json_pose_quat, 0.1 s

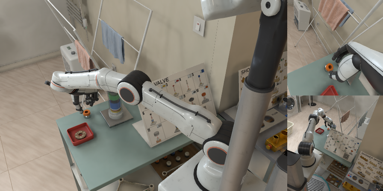R 838 99 76, 1 1 -100, 36 -93 0, 49, tips 21 31 176, 34 101 178, 9 101 178, -14 58 94, -30 55 85. Base. Camera -233 575 1035, 60 -50 -62, -65 -76 -3
{"arm": {"position": [0.838, 0.099, 0.076], "rotation": [0.002, -0.983, -0.183, -0.004], "gripper": 0.049, "thumb": [0.021, 0.031, 0.176], "index": [0.034, 0.101, 0.178], "middle": [0.009, 0.101, 0.178], "ring": [-0.014, 0.058, 0.094], "little": [-0.030, 0.055, 0.085]}, "base": [0.000, 0.000, 0.000]}

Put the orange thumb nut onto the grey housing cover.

{"arm": {"position": [0.839, 0.099, 0.072], "rotation": [0.003, -0.983, -0.182, -0.004], "ring": [-0.014, 0.058, 0.093], "little": [-0.030, 0.055, 0.084]}}
